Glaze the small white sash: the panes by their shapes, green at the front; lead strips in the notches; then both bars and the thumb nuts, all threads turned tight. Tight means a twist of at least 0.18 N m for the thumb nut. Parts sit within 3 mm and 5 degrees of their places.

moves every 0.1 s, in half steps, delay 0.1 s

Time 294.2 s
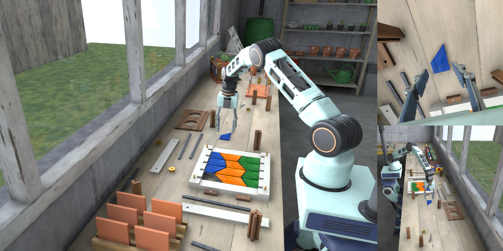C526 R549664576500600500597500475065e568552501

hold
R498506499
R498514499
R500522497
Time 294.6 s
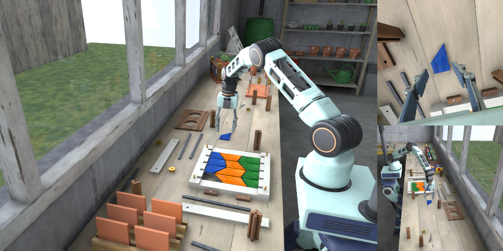C526 R548665576500600500597500475065e567553501

R500526497
R501526498
R500522500
R500514500
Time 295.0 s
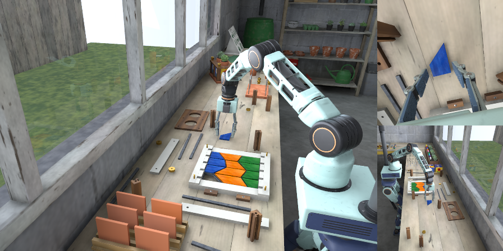C526 R549670576500600500597500475065e567555502

R500508500
R500504500
hold
hold
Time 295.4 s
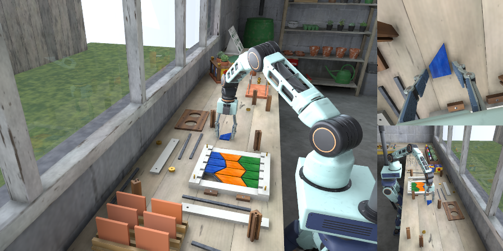C526 R549671576500600500597500475065e567556502

hold
R500500500501500498481
hold
hold
hold
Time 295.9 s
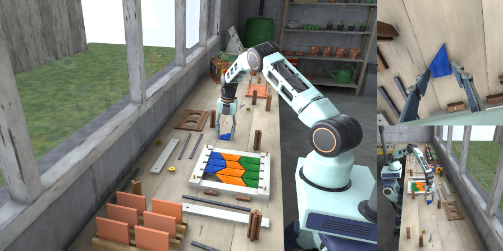C526 R548671576500600500597500475051e566556502

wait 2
R500496500500500500495
R500490500
R498464493500502500500
R495428481500506500500
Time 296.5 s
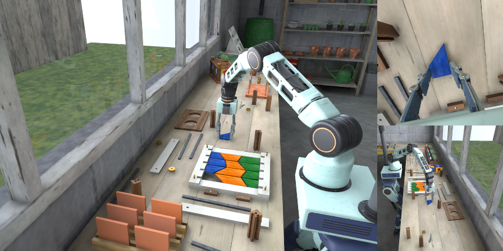C526 R549670576500600500597500475051e567554501

R489406460500514500500
R480410432497524500500
R473430410497534500500
R470442398498544499500
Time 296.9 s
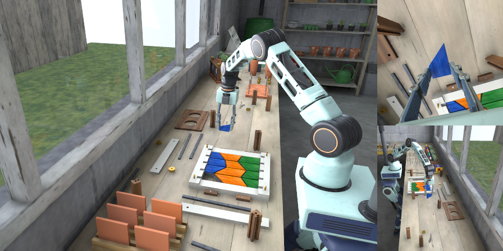C526 R545652565499600501592501462051e566538487

R468460391498554499500
R467478385498562499500
R466494384498568499500
R464500383497570500500
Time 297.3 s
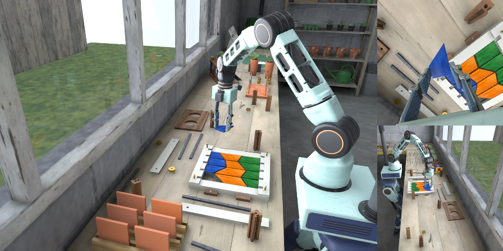C526 R538644541500600501569501427051e563526468

R464502383497572500500
R466500384497572500500
R466500384498568499500
R467500382498564499500
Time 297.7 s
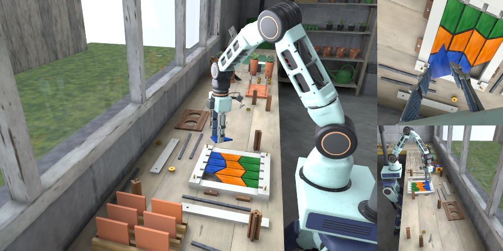C526 R531644516500600501522501402051e563520450

R466508384498558499500
R468522391497550500500
R473544410497536500500
R481564441497522500500
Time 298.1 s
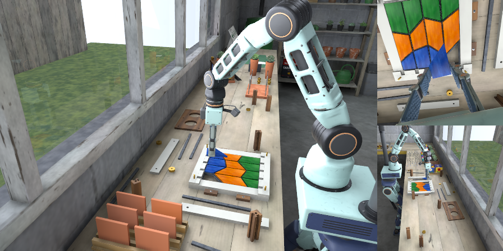C526 R524647492500600501482501402051e562519438

R490566468
R496550489500504500500
R500528497
hold
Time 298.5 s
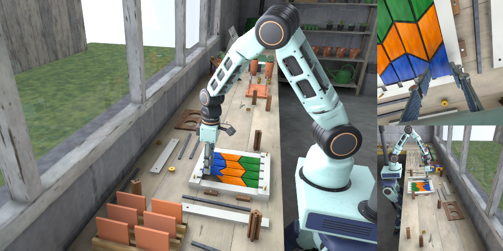C526 R522660486500600500475500403051e555523438

R502502501
hold
R500500500
R500504500
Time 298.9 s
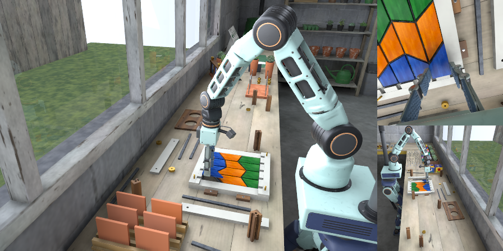C526 R522660486500600500475501403051e555523438

R500510500
R499518502
R499524502
R499522502
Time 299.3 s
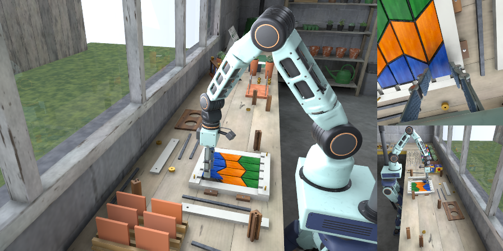C526 R522663486500600500475500403051e553525439

R500514500
R500508500
hold
R500500500
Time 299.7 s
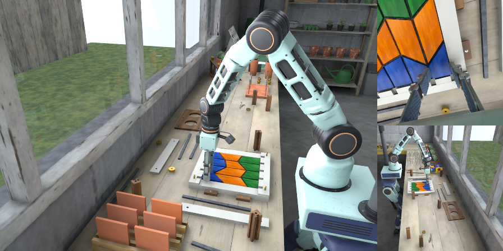C526 R522666486500600500475501403051e551527440

hold
hold
R500500500500500500510
hold
hold
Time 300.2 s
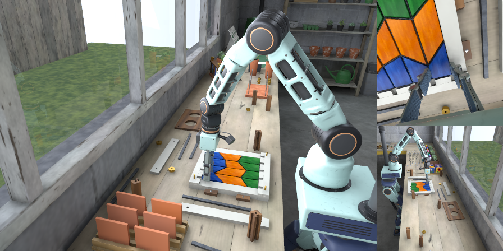C526 R522666486500600500475501403058e551526440

hold
R500496500
R500488500
R500478500
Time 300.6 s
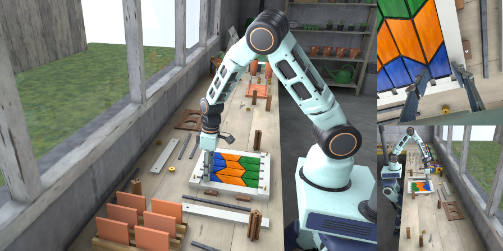C526 R522666486500600501475501403061e552526440

R500470500
R500470500
R500478500
R500488500
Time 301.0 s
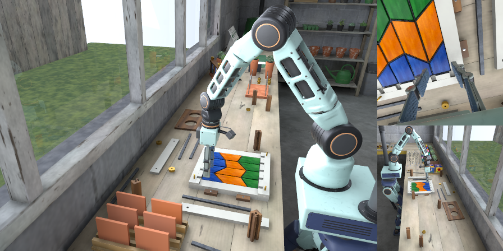C526 R522660486500600501475501403061e555523438

R500496500
hold
hold
R496482499500498500460
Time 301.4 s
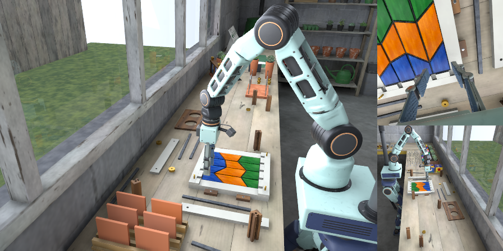C526 R522659486500600500475501403061e556523438

R483462496500494500500
R452448486500480503500
R421448479502462504500
R397458475503444505500
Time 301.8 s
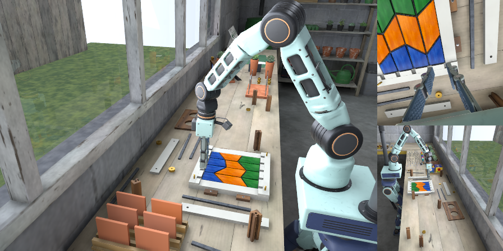C526 R512649483498600501490501401021e559521435

R384474472503430505500
R378480470505418507500
R379482471508412506500
R378480470509410508500
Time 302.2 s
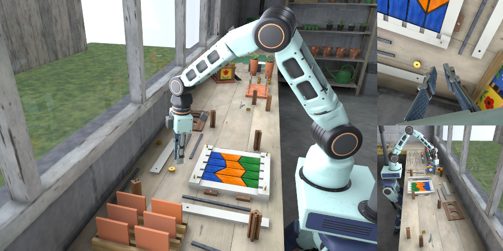C526 R486644477494600503547505412021e552525435

R379480468509414508500
R379480471509420508500
R382486470509426508500
R392510474508440506500
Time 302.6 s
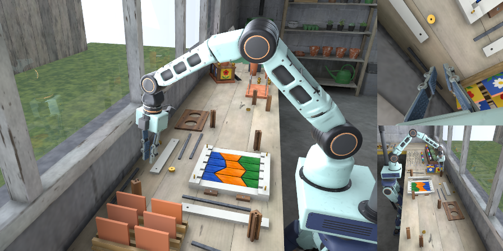C526 R460640470488599504589512456021e543534437

R411540479506458505500
R448570488503478505500
R480586496
R499572502
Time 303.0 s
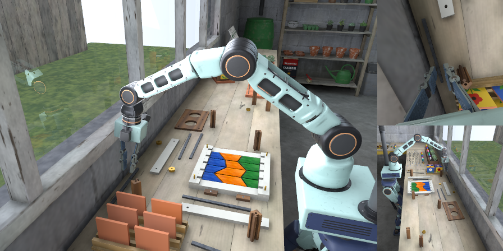C526 R447653467486599504596515475021e533546438

R502546501
R503522500
hold
hold
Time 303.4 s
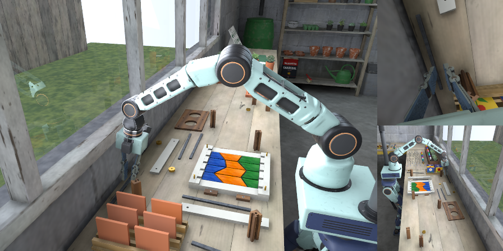C526 R448659467485599504596516475021e532548439

hold
R489496501
R476494504
R465506508
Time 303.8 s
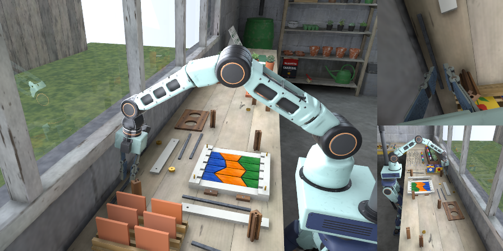C526 R445658467485599504595516475021e531550439

R460522511
R471528507
R490526502
hold
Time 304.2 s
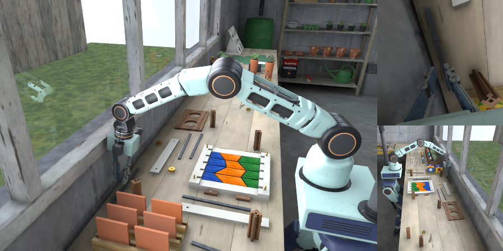C526 R439664469485599504596515475021e526558441

R500504500
hold
hold
R501506498
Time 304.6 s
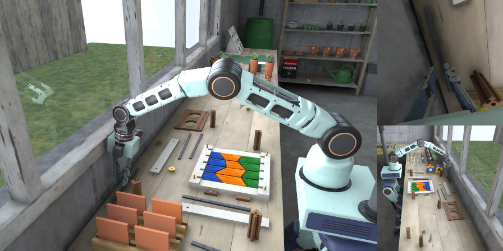C526 R439664469485599504595516475021e526558441

R501512498
R503522500500498500500
R504528501
R504526501
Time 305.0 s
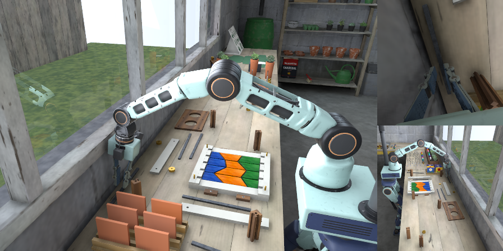C526 R440668469485599504596516476021e526559441

R501520498
R500514500
R500510500
hold
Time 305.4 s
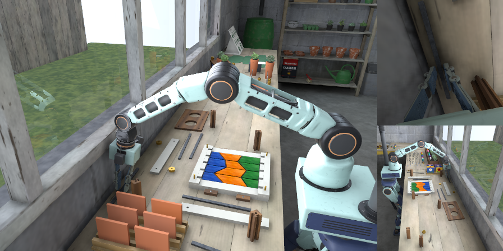C526 R440672469485599504596516476021e525561441

hold
R500500500
hold
R500500500500500500479
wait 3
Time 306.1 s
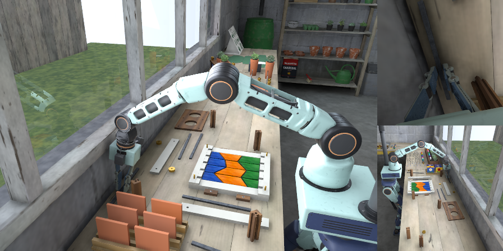C526 R440672469485599504596516476012e525561441

hold
hold
R500498500
R500492500
R502476501
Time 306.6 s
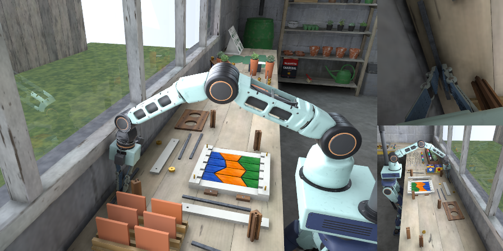C526 R440672469485599504596516476011e525561441

R514436501500504500500
R530400501501508498500
R548384501501514498500
R566390502498522496500
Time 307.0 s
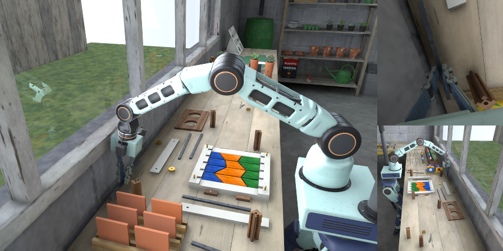C526 R444657469485599505595516472011e532547439

R579398505497530497500
R593410506498540496500
R609434506497552495500
R619462507497562495500
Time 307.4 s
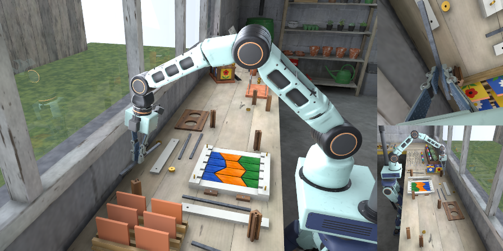C526 R462636470487599506584514448011e548529433

R626488507499572494500
R629506507499576494500
R629522507501576496500
R629530507501574496500
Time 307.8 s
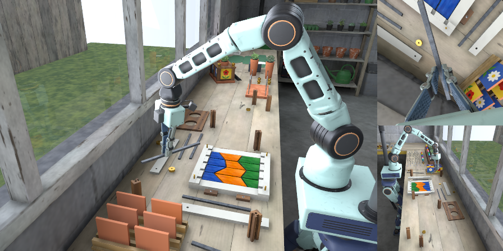C526 R489634472493599510547512412011e562519428

R629532507503572497500
R626534507505568497500
R625538509505558497500
R616544507504548498500
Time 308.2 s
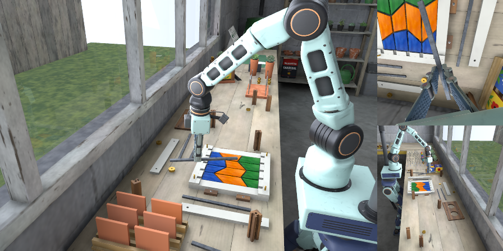C526 R517641473500599514497514401011e572514425

R590562504501534498500
R557574503501520498500
R527566502
R507542501501502498500
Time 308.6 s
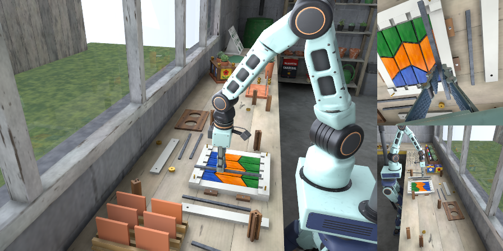C526 R534655474503599515475515404011e567516425

R502518501
R500504500
hold
hold
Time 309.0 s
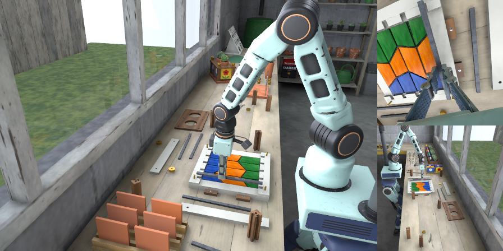C526 R534659474503599516475516405011e565518426

R502506501
R504512501
R504516501
R502514501
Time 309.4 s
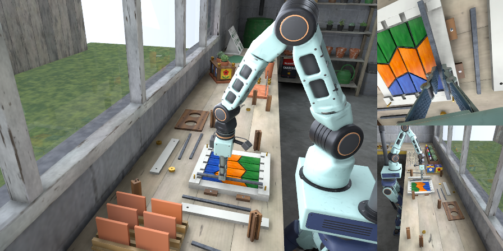C526 R535661474503599516475516404011e563519426

R500512500
R500510500
R500510500
R500510500
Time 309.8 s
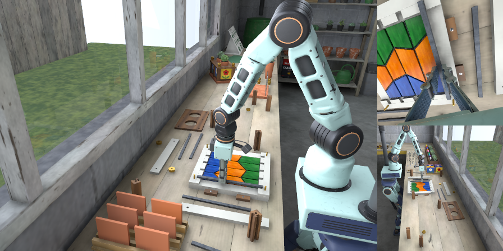C526 R535664475503599516475516404011e560520427

hold
hold
hold
R500500500500500500514
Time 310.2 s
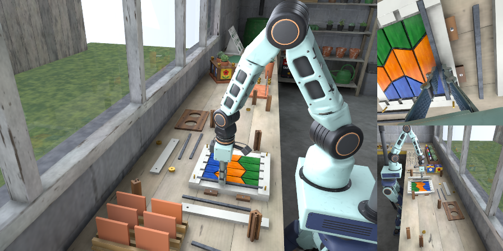C526 R535665475503599515475516404011e560520428

hold
hold
hold
R500496500
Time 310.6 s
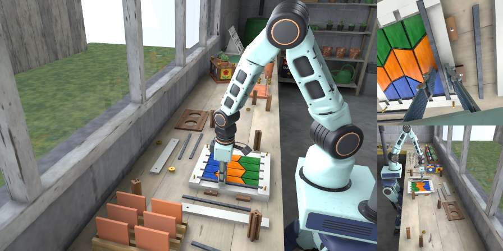C526 R535665475503599515475516404026e560520428

R500488500
R494462498500498500500
R481424492498490499500
R460406480498478496500
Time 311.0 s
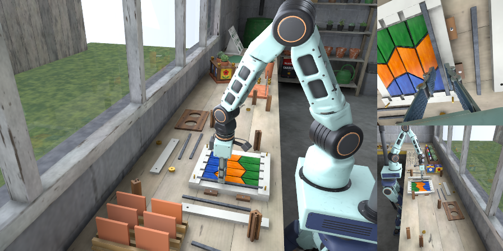C526 R533657474503599515478515404026e567517425

R434412464498460493500
R417436447496442492500
R408458430495426491500
R415476417493414489500
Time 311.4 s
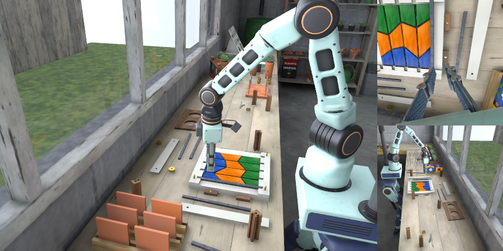C526 R516642463503599514519513403026e573514422

R428486408493408489500
R443490402492406491500
R460490400491406492500
R477490399492404494500
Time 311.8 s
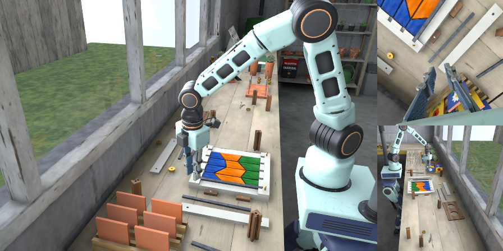C526 R504639442503599510578504438026e570516420

R494490400491406495500
R510492400491406495500
R523496402494406495500
R540504404494406495500
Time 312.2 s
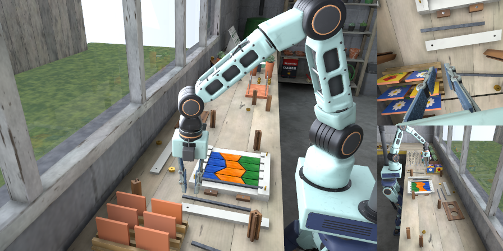C526 R505638420501600507600499504026e574514419

R556512406493408496500
R572518412493408496500
R589522420494412498500
R595536431496420499500
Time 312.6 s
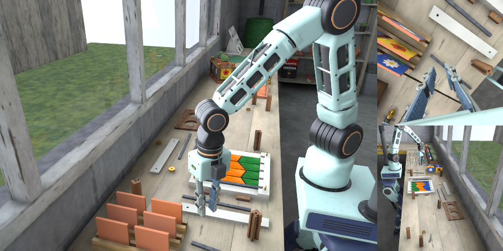C526 R520642401500600503575498567026e581511420

R597554445496432499500
R581570461496450499500
R556580476496470499500
R533574488497484497500
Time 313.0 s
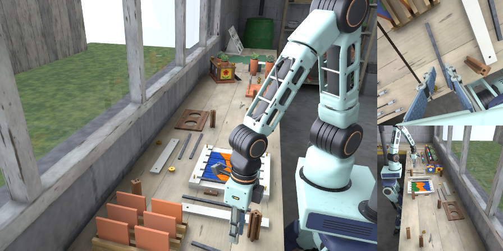C526 R537656392499600501543500590026e581512416

R514556496
R503532500
hold
hold
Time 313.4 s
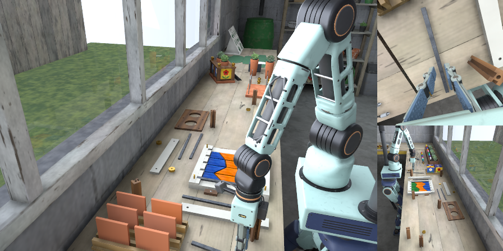C526 R539664392500600500541500591026e574515412

hold
R500500500
R500504500
R500510500
R500516500
